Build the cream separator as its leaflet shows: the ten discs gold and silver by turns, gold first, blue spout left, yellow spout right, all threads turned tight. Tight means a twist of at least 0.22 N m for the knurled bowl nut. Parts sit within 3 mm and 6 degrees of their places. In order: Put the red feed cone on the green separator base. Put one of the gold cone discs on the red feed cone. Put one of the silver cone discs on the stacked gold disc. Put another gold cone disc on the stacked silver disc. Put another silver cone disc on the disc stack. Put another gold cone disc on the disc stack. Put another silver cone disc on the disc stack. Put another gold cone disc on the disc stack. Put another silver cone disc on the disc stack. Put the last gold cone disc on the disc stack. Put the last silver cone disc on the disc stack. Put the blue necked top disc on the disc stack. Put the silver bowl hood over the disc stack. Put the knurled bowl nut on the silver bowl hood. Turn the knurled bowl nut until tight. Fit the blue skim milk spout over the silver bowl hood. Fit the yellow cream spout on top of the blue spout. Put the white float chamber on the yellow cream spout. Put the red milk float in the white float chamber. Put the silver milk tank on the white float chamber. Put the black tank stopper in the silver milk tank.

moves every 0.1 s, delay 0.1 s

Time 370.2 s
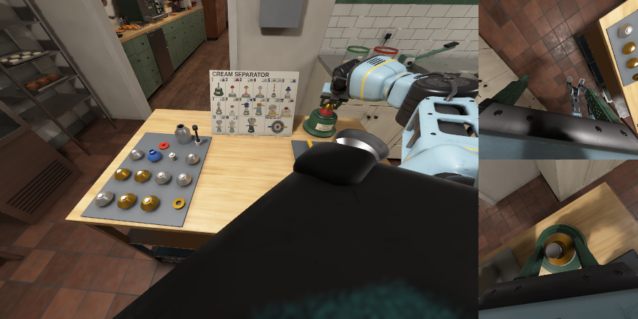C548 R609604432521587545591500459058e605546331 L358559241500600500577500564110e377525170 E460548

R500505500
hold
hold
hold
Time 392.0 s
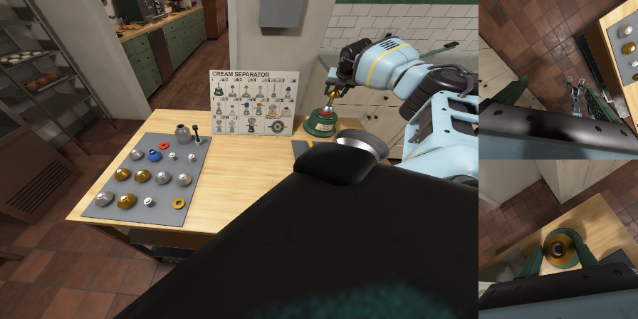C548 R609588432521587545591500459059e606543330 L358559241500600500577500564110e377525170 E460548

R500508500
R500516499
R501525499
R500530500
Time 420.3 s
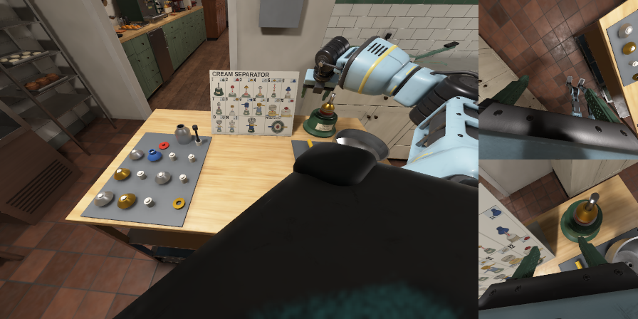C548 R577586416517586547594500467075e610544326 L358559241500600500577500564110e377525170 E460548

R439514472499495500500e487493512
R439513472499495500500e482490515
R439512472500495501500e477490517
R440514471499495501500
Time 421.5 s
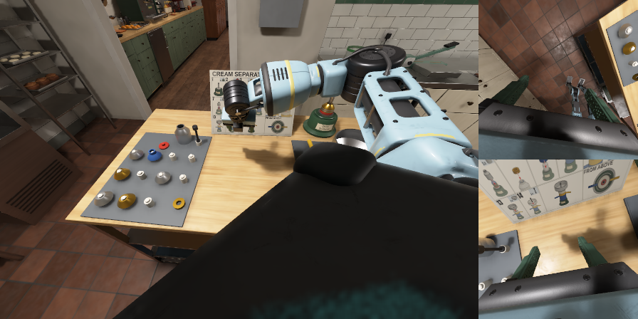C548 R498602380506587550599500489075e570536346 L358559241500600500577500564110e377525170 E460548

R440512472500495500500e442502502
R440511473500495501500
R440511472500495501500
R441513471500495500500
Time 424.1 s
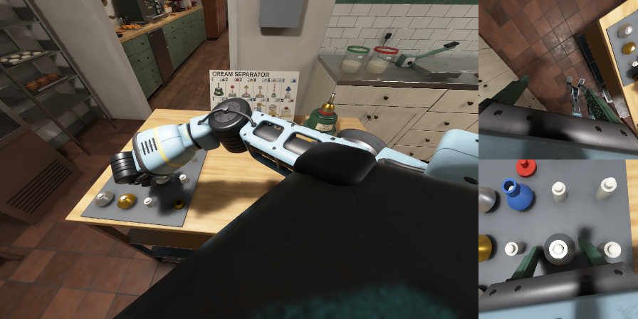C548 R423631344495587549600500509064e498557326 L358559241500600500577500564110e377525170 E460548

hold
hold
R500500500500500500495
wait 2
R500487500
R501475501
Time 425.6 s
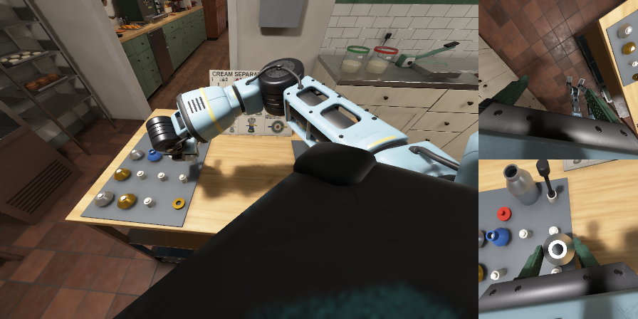C548 R457612361499587550600501500058e531541345 L358559241500600500577500564110e377525169 E460548

R563487529500505499500
R563488529500505499500
R562488529500505500500
R562488529500505500500e560494496
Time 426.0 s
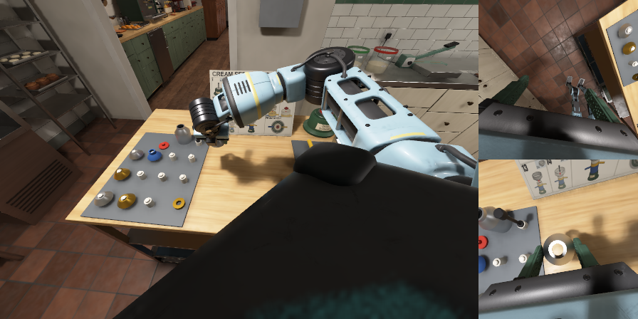C548 R485606373503587550600500493058e557538348 L358559241500600500577500564110e377525170 E460548

R562488529500506499500e557494492
R561487529500506499500
R562489529499505499500
R561487529500505500500
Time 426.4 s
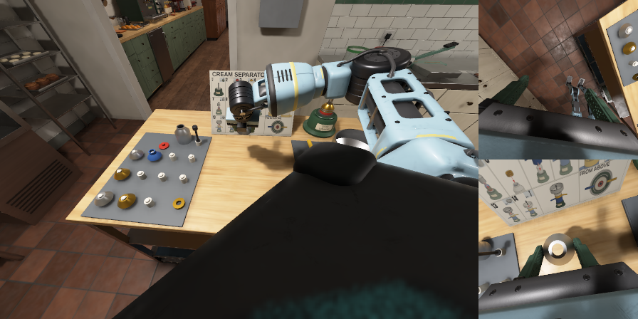C548 R508602385507587549599500486058e576537345 L358559241500600500577500564110e377525170 E460548

R562487529500505500500
R562487529500505500500
R562487529501505500500
R562488529501506499500
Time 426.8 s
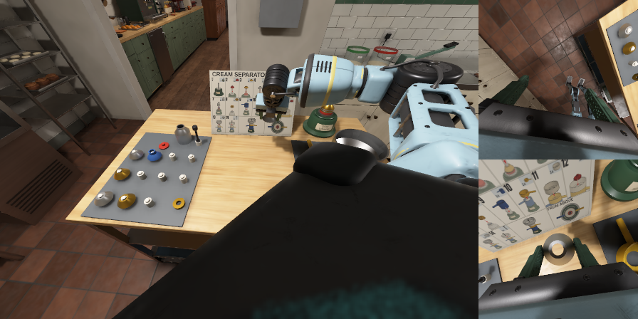C548 R535596397510587548598501479058e596541336 L358559241500600500577500564110e377525170 E460548

R562488529500506499500
R562487529500505499500
R562487528500505500500
R562488528500505500500
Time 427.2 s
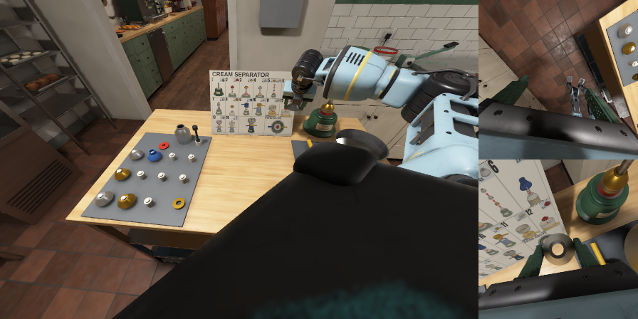C548 R562591410514587547596500471058e607544329 L358559241500600500577500564110e377525170 E460548

R562488529501505499500
R562488529501505499500
R561489528500505499500
R557490527500505499500
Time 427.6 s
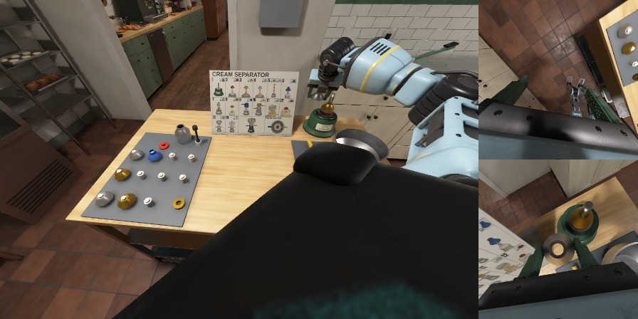C548 R589586422517587546593500464058e610544326 L358559241500600500577500564110e377525170 E460548

R547494522501505499500
R536499517
R521507510501502500500
R508513505
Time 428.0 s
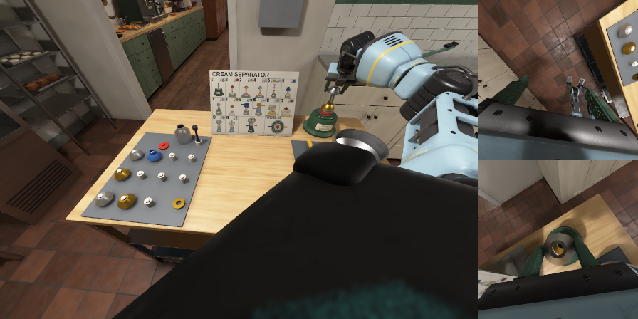C548 R608584431520587545591500459058e607543329 L358559241500600500577500564110e377525170 E460548

R501512502
R500507501e500498501
R499504500e501497500
R499501500500500500500e500498501
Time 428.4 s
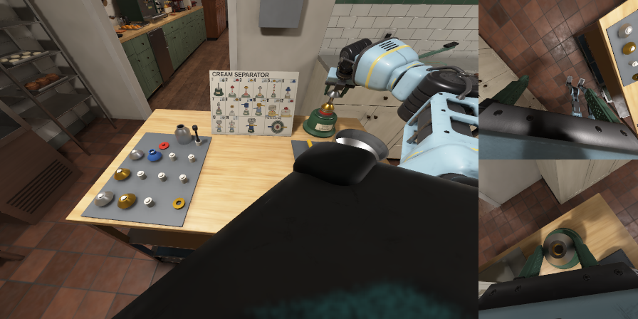C548 R609589432520587546591500459058e606544330 L357559242500600500577500564110e377526170 E460548

Re500499500
hold
hold
hold
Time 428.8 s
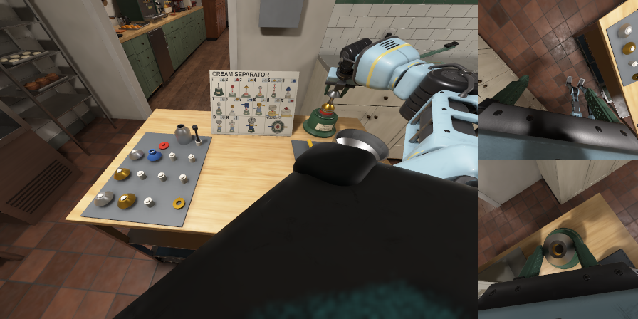C548 R609588432521587546591500459058e606542330 L358559241500600500577500564110e377525170 E460548

hold
R500507500
R500515499
R501521499
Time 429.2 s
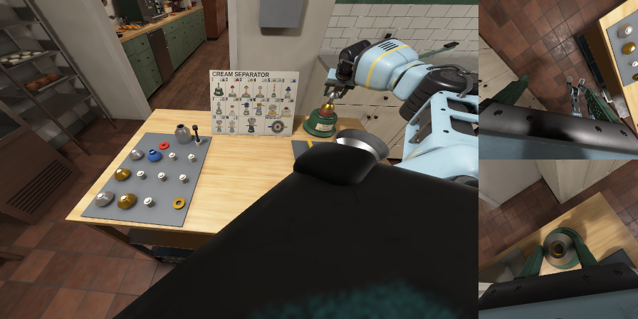C548 R609591432521587545591500458058e606543330 L358559241500600500577500564110e377525170 E460548

R501524500
R500522500
R499516500
R500510500
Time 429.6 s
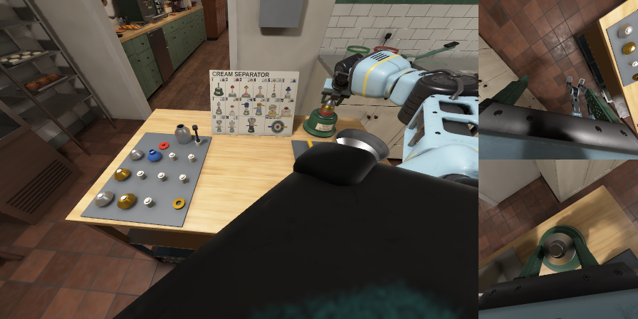C548 R609600432521587545591500458058e606544330 L358559241500600500577500564110e377525170 E460548

R500506500
hold
hold
hold
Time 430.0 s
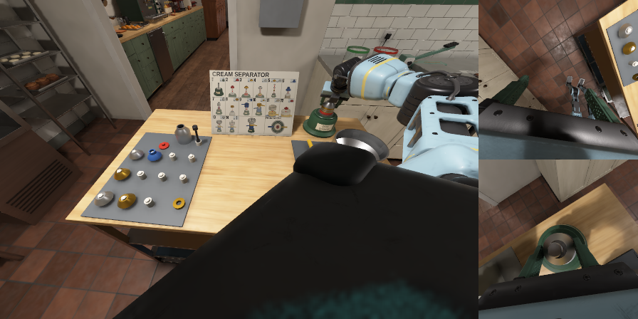C548 R609602432521587546591500458058e605545330 L358559241500600500577500564110e377525170 E460548

R500502500500500500514
hold
hold
hold
hold
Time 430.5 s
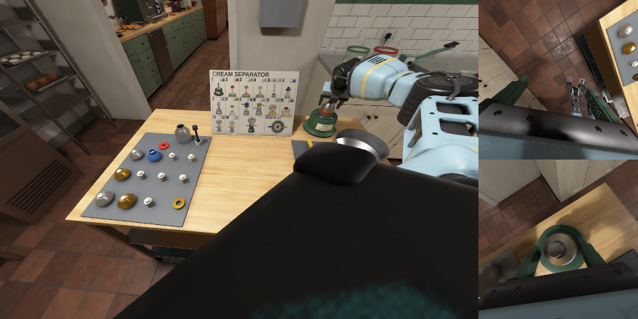C548 R609602432521587546591500458072e606545330 L358559241500600500577500564110e377525170 E460548

hold
R500487500
R498475499500499500503
R488473494500498500500
R475479487499496500500
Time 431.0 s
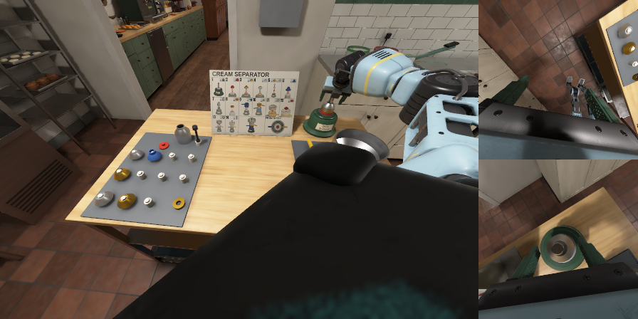C548 R608596431520587546591500459075e606544329 L358559241500600500577500564110e377525170 E460548

R459488480500493500500
R448497473500491500500
R442503470500491500500
R440507469499491500500
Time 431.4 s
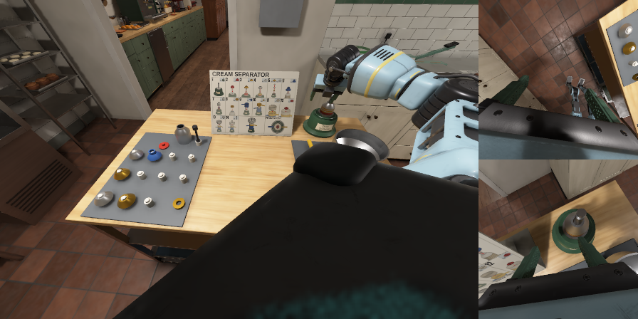C548 R590591421516586548595500470075e612545325 L358559241500600500577500564110e377525170 E460548

R440509469499490501500
R440509470499490501500
R441509470499490501500
R440509469500490500500
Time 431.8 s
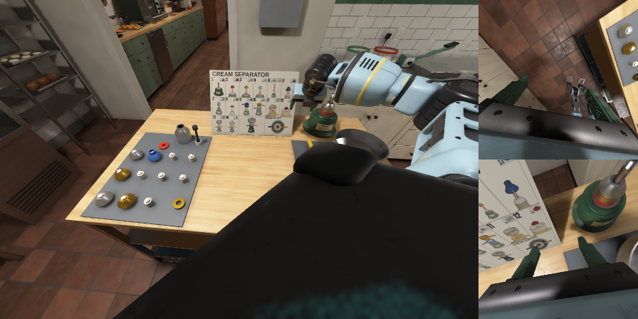C548 R564594408509587549599500483075e613546324 L358559241500600500577500564110e377525170 E460548

R440508469500490500500
R440508469499490501500e483492516
R441509469499490501500e478489518
R441508469500490501500e474489519
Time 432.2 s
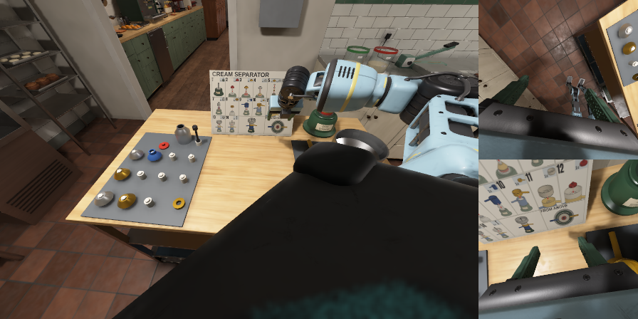C548 R538598395501587550600500498075e607545329 L358559241500600500577500564110e377525170 E460548

R441509468499490500500e468491521
R441507469499490500500e464491521
R441508469500490500500e458491521
R441508469500490501500e455492519
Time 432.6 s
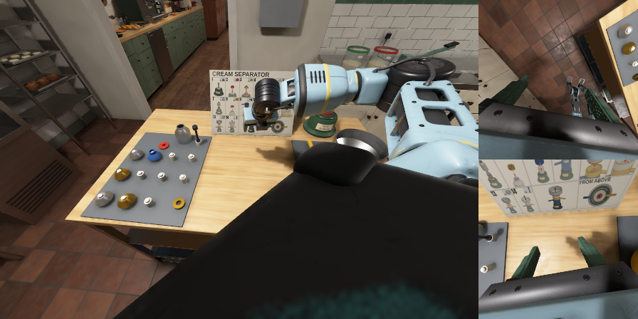C548 R510602379493586550599500515075e588539340 L358559241500600500577500564110e377525170 E460548

R441509469499490501500e452495517
R441507469500490500500e448496514
R442508468500490500500e446497511
R442507469500490501500e445498507
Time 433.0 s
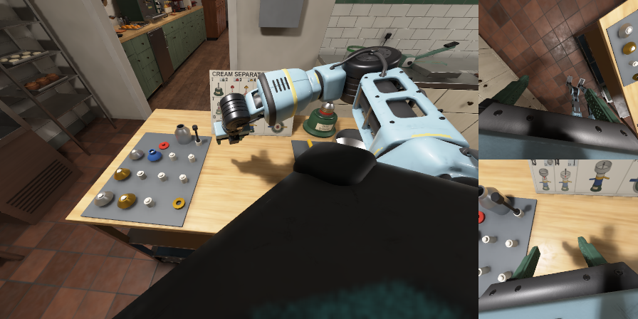C548 R487605367487587548596499527075e572538346 L357559241500600500577500564110e377526170 E460548

R442509469499490500500e445503504
R441506469500490500500e444503500
R442508468500490500500e444504496
R442508468500490501500e446506492
